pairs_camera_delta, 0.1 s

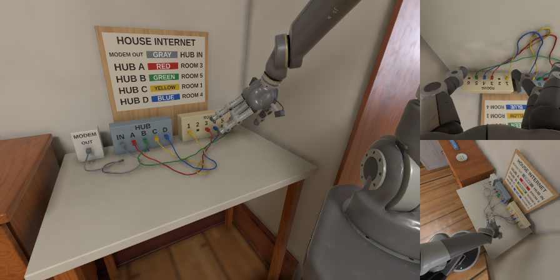R 130 -64 716, -27 61 75, -88 16 -45, 96, tips 0 -61 176, 30 124 157, 0 59 178, -30 125 157. Base. Camera 1223, 1 -91 -42

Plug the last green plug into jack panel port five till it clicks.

done
